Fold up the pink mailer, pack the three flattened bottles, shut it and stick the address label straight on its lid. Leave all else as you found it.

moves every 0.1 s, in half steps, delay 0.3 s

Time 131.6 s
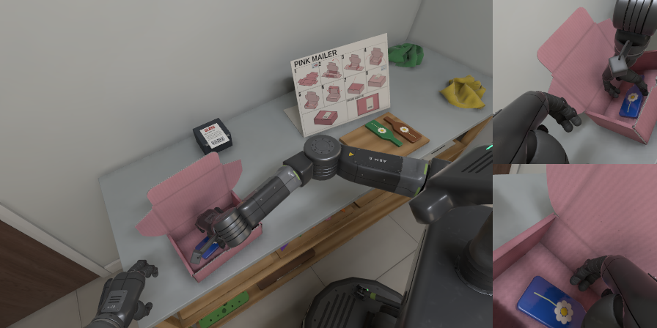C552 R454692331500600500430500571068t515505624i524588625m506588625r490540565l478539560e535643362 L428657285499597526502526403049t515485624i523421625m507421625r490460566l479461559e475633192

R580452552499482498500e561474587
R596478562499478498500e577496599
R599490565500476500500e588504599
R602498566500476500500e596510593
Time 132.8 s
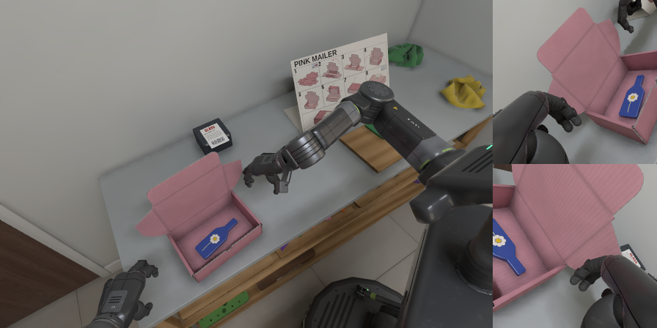C552 R499669361500600500408500540067t515506624i524588625m506588625r490540566l478539560e585633404 L428657285499597526502526403049t515485624i523421625m507421625r490460566l479461559e475634192

R600504563500476500500
R599504565499476498500
R598504563499476498500
R597504566500476500500
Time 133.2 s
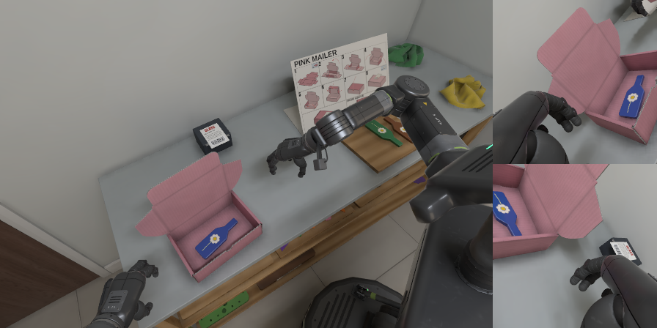C552 R518670374500600500403499525067t515506624i524588625m506588625r490540566l478539560e614635407 L428657285499597526502526403049t515485624i523421625m507421625r490460566l479461559e475633192

R598504563500476500500
R599504565500478500500
R599504565500476500500
R598504563500476500500
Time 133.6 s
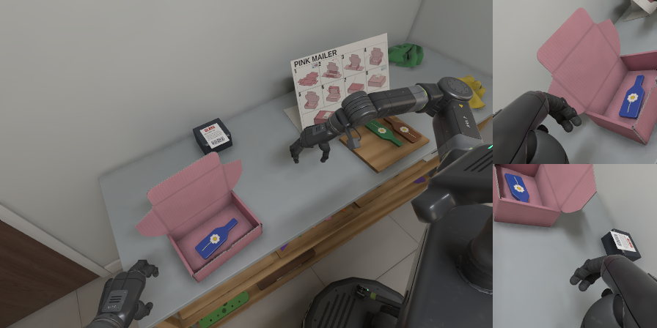C552 R535671385500600500401500511067t515506624i524588625m506588625r490540566l478539560e634637403 L428657285499597526502526403049t515485624i523421625m507421625r490460566l479461559e475633192

R598504563499476498500e570498451
R598504563499476498500e557506457
R597504564500476500500e543508463
R598502563502476499500e537502466
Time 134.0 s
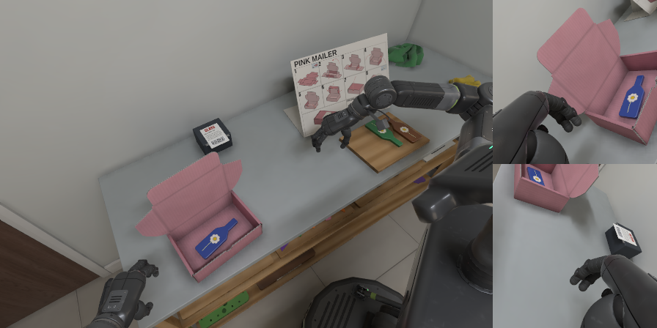C552 R554672397499600500400499495067t515506624i524588625m506588625r490540566l478539560e655636393 L428657285499597526502526403049t515485624i523421625m507421625r490460566l479461559e475633193

R600506563502476499500e529498472
R600506563501476497500e520500480
R598502563500476500500e512504488
R596502562500476500500
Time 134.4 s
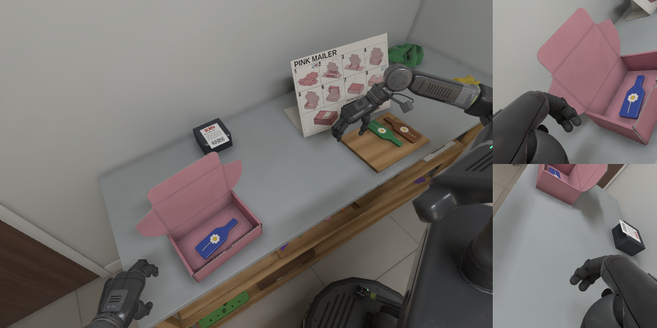C552 R573673410499600500402499480067t515506624i524588625m506588625r490540566l478539560e665637385 L428657286499597526502526403049t515485624i523421625m507421625r490460566l479461559e475633193

R596504562502476499500
R592504560501476497500
R585504554501478497500
R568502544501482497500
